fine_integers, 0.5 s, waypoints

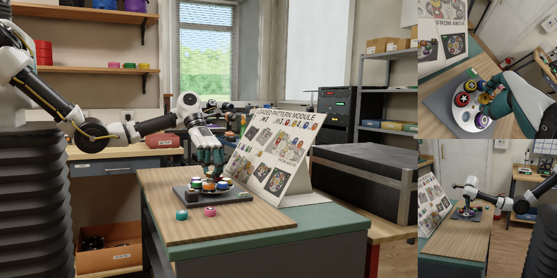R 567 -275 89, 0 0 -100, 25 -97 0, 31, tips 15 24 124, 23 70 126, 6 69 125, -10 40 65, -21 39 60. Base. Camera 260 -1112 317, 33 93 -14, 94 -34 1
56739,-27537,8917,31144,3937,-48,3087,1454,2388,12432,2338,7003,12553,641,6947,12487,-985,3974,6523,-2128,3892,5955,0,0,0

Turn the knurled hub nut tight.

53509,-29311,12198,31229,3947,1519,6863,1461,460,12450,2358,8956,12558,644,8934,12508,-992,3982,6536,-2081,3897,5896,13,2,-7
